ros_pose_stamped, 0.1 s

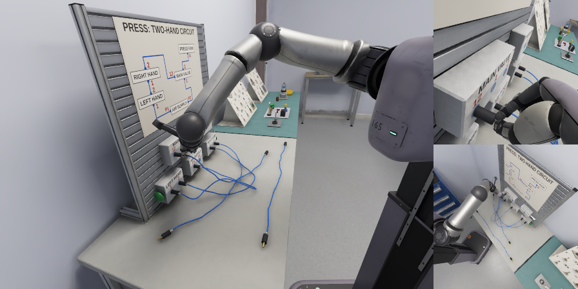R 591 -182 174, 51 -19 -84, -35 -94 0, 0, tips 8 37 102, 14 46 105, 5 38 53, -8 35 47. Base. Camera 437 380 479, 6 -90 -44, -100 -3 -8
pose: {position: {x: 0.5913, y: -0.1824, z: 0.1743}, orientation: {x: 0.944, y: -0.170, z: 0.278, w: 0.050}}
gripper: {position: 0.0000}
thumb: {thumb_x: 0.0085, thumb_y: 0.0369, thumb_z: 0.1022}
index: {index_x: 0.0137, index_y: 0.0455, index_z: 0.1048}
middle: {middle_x: 0.0054, middle_y: 0.0379, middle_z: 0.0527}
ring: {ring_x: -0.0085, ring_y: 0.0354, ring_z: 0.0474}
base: {forward: 0.0000, left: 0.0000, turn_left: 0.000}

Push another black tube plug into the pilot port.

pose: {position: {x: 0.5977, y: -0.1843, z: 0.1737}, orientation: {x: 0.943, y: -0.168, z: 0.283, w: 0.049}}
thumb: {thumb_x: 0.0135, thumb_y: 0.0449, thumb_z: 0.0993}
index: {index_x: 0.0158, index_y: 0.0320, index_z: 0.0990}
middle: {middle_x: 0.0054, middle_y: 0.0381, middle_z: 0.0522}
ring: {ring_x: -0.0084, ring_y: 0.0352, ring_z: 0.0473}
base: {forward: 0.0002, left: -0.0001, turn_left: 0.000}
